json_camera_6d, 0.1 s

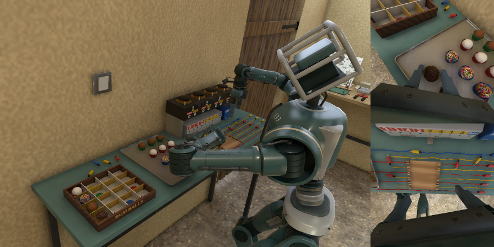R 254 -66 1416, -9 89 45, 45 -37 81, 110. L -27 178 1183, -74 59 32, 2 -46 89, 43. Base. Camera 731, 10 -89 -45
{"right": {"position": [0.254, -0.066, 1.416], "rotation": [-0.889, -0.278, 0.363, 0.448, -0.371, 0.813], "gripper": 0.110}, "left": {"position": [-0.027, 0.178, 1.183], "rotation": [-0.674, -0.661, -0.330, 0.018, -0.461, 0.887], "gripper": 0.043}, "base": [0.000, 0.000, 0.000]}

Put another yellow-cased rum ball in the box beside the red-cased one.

{"right": {"position": [0.254, -0.066, 1.416], "rotation": [-0.889, -0.278, 0.363, 0.448, -0.371, 0.813], "gripper": 0.110}, "left": {"position": [-0.027, 0.178, 1.183], "rotation": [-0.674, -0.661, -0.330, 0.018, -0.461, 0.887], "gripper": 0.038}, "base": [0.000, 0.000, 0.000]}
